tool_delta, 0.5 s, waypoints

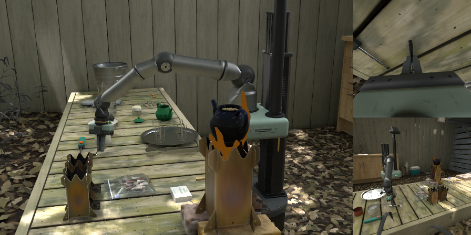R -379 645 1728, -7 98 -20, 95 0 -30, 6. Base. Camera 679, -1 28 96, 100 2 0

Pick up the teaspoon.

R482500415500500500494
